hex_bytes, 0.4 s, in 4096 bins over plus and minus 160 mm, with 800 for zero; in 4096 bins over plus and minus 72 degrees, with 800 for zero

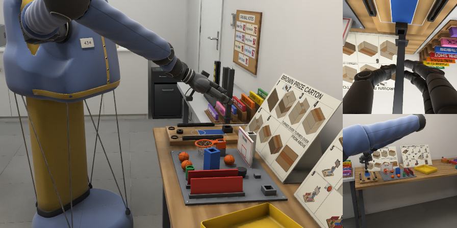R 232 381 1376, 85 51 13, -15 -1 99, 14, tips 0 -18 176, 15 18 177, -15 18 177. Base. Camera 534, 1 31 95, 100 -2 0

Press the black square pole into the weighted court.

8257F881C8087F67F2FFF800800800800800800800800800800800800
